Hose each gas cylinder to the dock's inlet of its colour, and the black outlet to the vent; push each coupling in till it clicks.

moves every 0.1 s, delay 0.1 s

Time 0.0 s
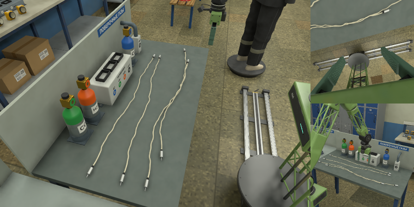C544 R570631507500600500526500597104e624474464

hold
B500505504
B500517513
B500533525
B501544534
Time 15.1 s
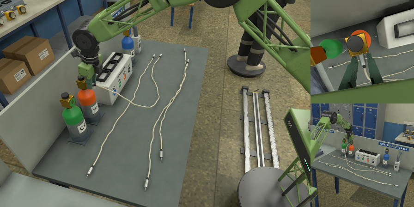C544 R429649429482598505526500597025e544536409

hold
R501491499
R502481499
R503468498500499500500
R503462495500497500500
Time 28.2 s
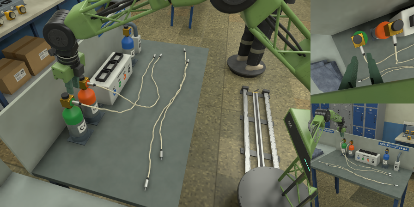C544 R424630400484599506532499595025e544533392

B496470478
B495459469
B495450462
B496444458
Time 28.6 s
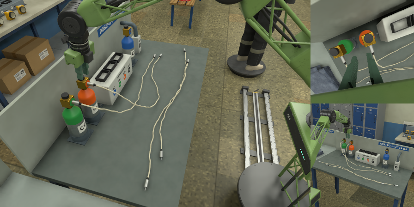C544 R428630427484598507538499592025e548533412

B497441456
B499441455
B502443457
B503448461
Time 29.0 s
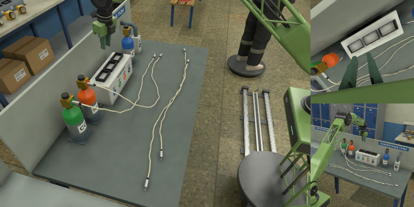C544 R443630494485598509551500586025e560533466

B503456466
B504467474
B504478483
B501490492
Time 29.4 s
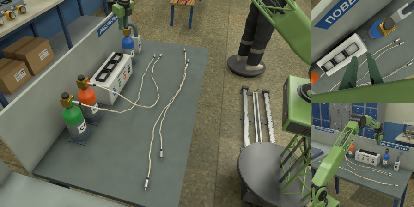C544 R455630535486599510559500581025e568533493

hold
hold
hold
hold
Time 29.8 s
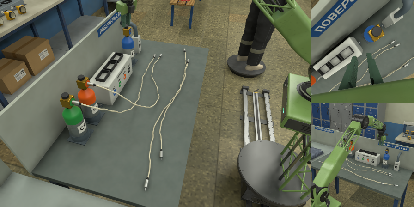C544 R456630537486599511560500580025e568533493

hold
hold
hold
R504500503500503500500
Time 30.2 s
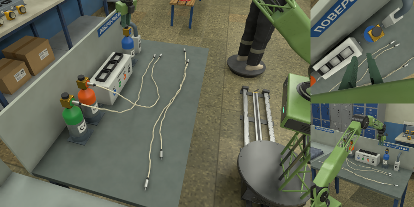C544 R456630538486599511560500580025e568533494

R510501508500507500500
R517503514500512500500
R522508518500516500500
R525514520500518500500
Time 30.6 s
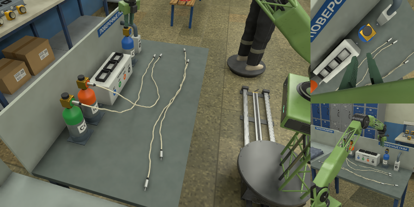C544 R462631543488598513572500569025e572531496

R527519521500519500500
R527525521500520500500
R527531522500520500500
R527536522500519500500
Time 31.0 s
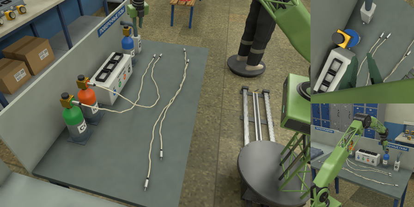C544 R474642552492598516589500545025e574530501

R527537521500519500500
R527538521500520499500
R527539521500520499500
R527539521500519500500
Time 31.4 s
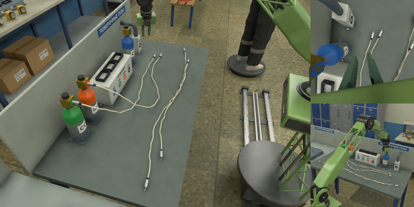C544 R484657560497599517598500521025e575532506

R528538521500519500500
R527538520500519500500
R526539520500519500500
R526536519501518500500
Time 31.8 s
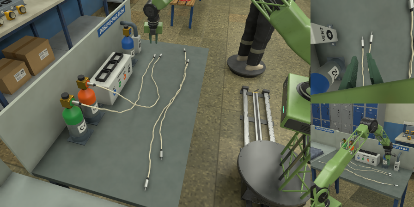C544 R496674570502599517600500492025e574538514

R523533518501517500500
R518526514500513500500
R512517510500509500500
R508509505500505500500
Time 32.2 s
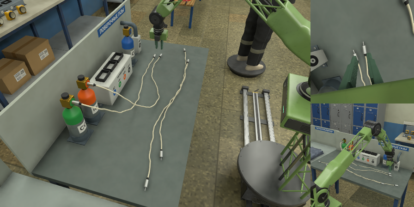C544 R505686577505598517595500470025e573544522

R504506502500503500500
R502502501
hold
hold
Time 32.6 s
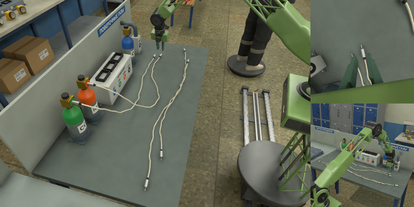C544 R506688578506598517594500466025e573545524

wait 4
R499500499
hold
hold
hold
R500507499
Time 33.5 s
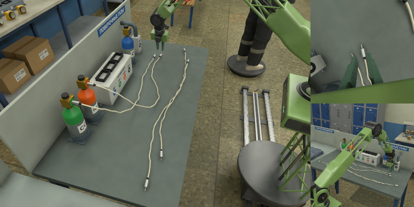C544 R506688577506598517594500466025e573545523

R500515499500501500500
R500523499
R500526499500502500500
R500523499
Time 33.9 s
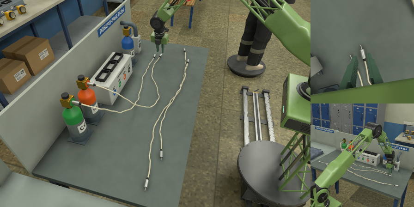C544 R506695577506598516594500465025e570550525

R500516500
R501508501
R500505500
R500503500
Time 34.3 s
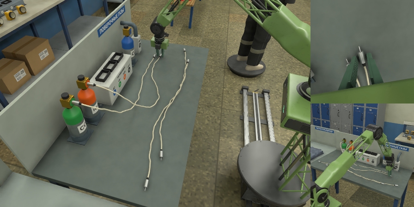C544 R506702577506598516593500464025e568554526

hold
hold
R500501500500500500475
hold
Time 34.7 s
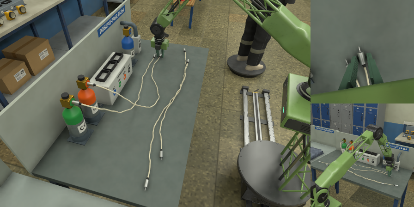C544 R506702577506598516593500464025e568554526

hold
hold
hold
hold
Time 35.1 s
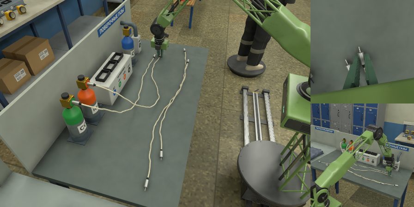C544 R506702577506598516593500464013e568554526

hold
hold
hold
hold
R500491500
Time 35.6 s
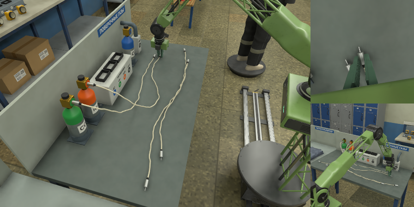C544 R506702577506598516593500464013e568554526

R499481499500499500500
R497470492500496500500
R494466485500492500500
R491469477500487499500
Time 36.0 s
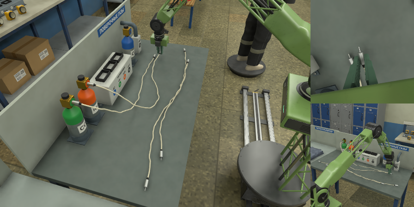C544 R505691574505598517595500470013e571546522

R488476471500483499500
R486482467500482500500
R487482468499482500500
R487485468499481500500
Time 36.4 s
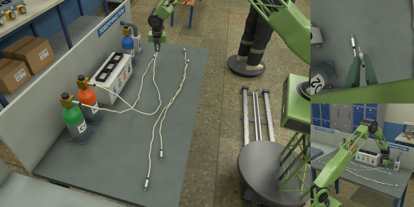C544 R500683562502598518600500492013e572540514

R486489468500481500500
R486490467500482500500
R487493468500482500500
R487497468499482500500
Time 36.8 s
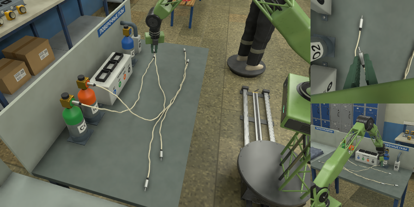C544 R494678548497598517598499520013e572535505

R487498467499482500500
R487500467500481500500
R487500468500481500500
R487500467500482500500
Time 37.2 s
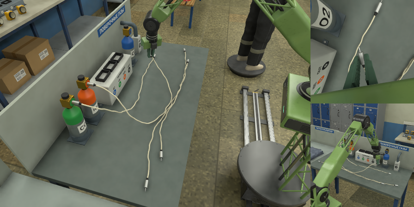C544 R489677534492598516588499547013e570533496

R487500467499482500500
R487500467499482501500
R487501468500482501500
R487502467500481500500
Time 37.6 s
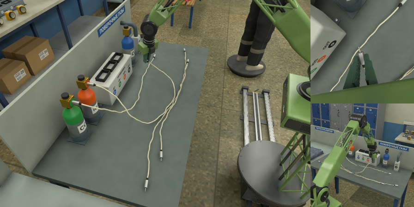C544 R483677518487598512570500571013e568532487

R487503467500481500500
R488503467500482500500
R488503467500482500500
R487503467499482500500
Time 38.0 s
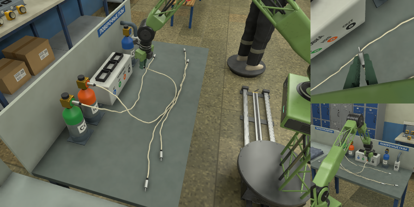C544 R477679504485598509547500588013e565533479

R486506469499482500500
R483515476500485500500
R480523484500490500500
R483524493500495500500
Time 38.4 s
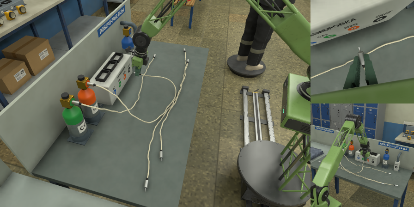C544 R471683493483598505528500596013e561536475

R488517499
R493510501
R496506501
R499502501
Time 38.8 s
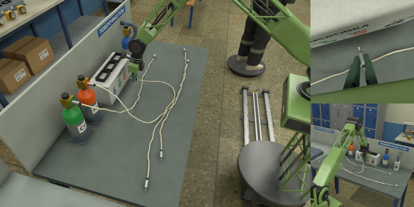C544 R467690493483598505526500597013e555544475

hold
hold
hold
hold
R495500505
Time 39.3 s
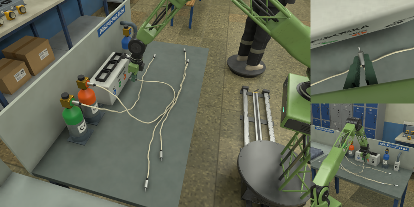C544 R467690493483598505526500597013e555544475

R490500510
R488501510
R488500507
R488499504
